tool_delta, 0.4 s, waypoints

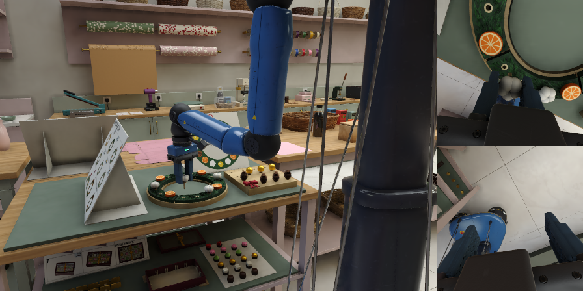R 710 255 1302, 0 100 0, 100 0 9, 94. L -125 359 990, 1 100 0, 72 -1 69, 32. Base. Camera 466, 0 24 97, 100 1 0

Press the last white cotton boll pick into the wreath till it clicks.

R500500500 L499492503501500500470 B500500500
